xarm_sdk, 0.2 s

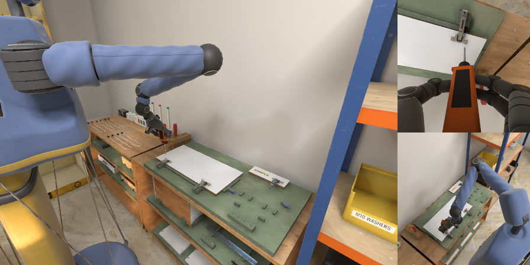R 590 75 224, 52 22 -83, -40 92 0, 36, tips 0 -29 158, 15 28 161, -15 31 161. Base. Camera 133 -1008 751, 51 76 -40, 83 -56 -1
arm.set_servo_cartesian([590.0, 74.8, 223.6, 179.9, 34.2, -156.7])
arm.set_gripper_position(201)
arm.move_thumb(0.0, -28.8, 158.3)
arm.move_index(15.2, 28.4, 160.6)
arm.move_middle(-15.2, 31.1, 160.9)
base.move(0.0, 0.0, 0.0)

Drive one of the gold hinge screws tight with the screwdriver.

arm.set_servo_cartesian([589.7, 74.9, 221.2, 179.9, 33.6, -156.6])
arm.set_gripper_position(120)
arm.move_thumb(0.0, -5.9, 146.4)
arm.move_index(15.2, 8.4, 150.6)
arm.move_middle(-15.2, 8.2, 150.1)
base.move(0.0, -0.1, 0.0)
